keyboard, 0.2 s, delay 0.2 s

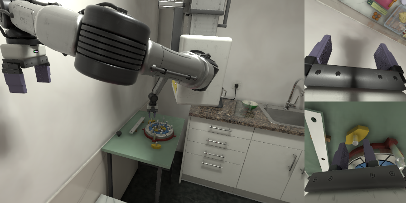R 36 677 1394, 0 100 0, 99 0 11, 34. L -327 145 466, 0 100 0, -3 0 -100, 94. Base. Camera 1572, 2 36 93, 100 -6 0

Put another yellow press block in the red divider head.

R> f7 x32
